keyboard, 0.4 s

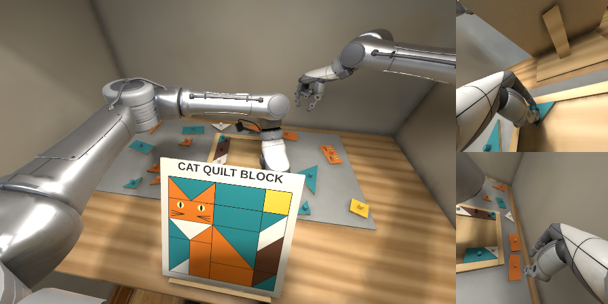R 267 355 580, -1 100 -1, -67 0 74, 11, tips 15 31 134, 16 70 136, 7 47 80, -11 43 71. L 123 492 342, -1 100 -1, -25 1 97, 3, tips 16 -36 134, 17 -62 136, 7 -49 68, -11 -47 60. Base. Camera 542, 0 71 70, 100 0 0

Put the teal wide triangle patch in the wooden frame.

R> a17 f4 s4 k1 j1 x1 L> r7 z9 thumb -1 8 1 index -1 -10 0 middle 0 1 3 ring 0 1 3
